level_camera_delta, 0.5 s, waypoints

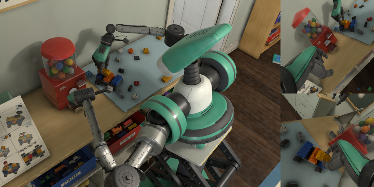R -130 1051 1170, 0 100 0, -45 0 -89, 16, tips 15 24 124, 15 65 125, 6 45 62, -10 43 56, -22 42 51. L -182 961 815, 1 100 1, 44 0 -90, 29, tips 15 -17 124, 15 -77 126, 6 -44 74, -10 -40 66, -22 -39 59. Base. Camera 1140, 5 72 69, 100 -6 0

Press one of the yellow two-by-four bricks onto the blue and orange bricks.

R499507499500500500485t501517496i502484495m500500500r500500500l500500500 L500500500500500500499t500500501i500500500m500500500r500500500l500500500 B500500500
